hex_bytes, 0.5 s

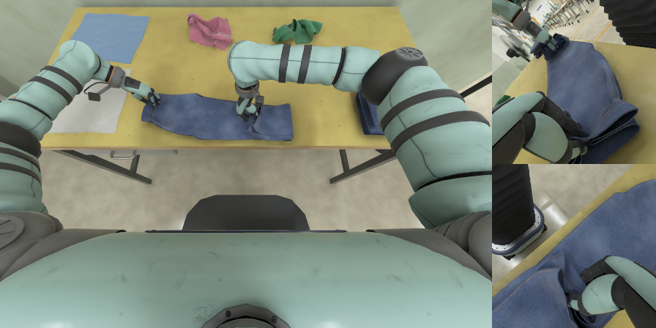R 38 475 326, 65 76 0, -76 65 0, 0, tips 12 42 103, 15 54 105, 3 52 105. L -336 506 400, 6 100 0, -100 6 0, 0, tips 9 -29 104, 18 -37 104, 3 -40 105. Base. Head 0 63. Camera 1325, 0 95 32, 100 0 0

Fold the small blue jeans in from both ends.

7F98B381B800800800FFF7F27B683980682881580081D809800800800800800800FFF800800800800800800800800800800800800800800
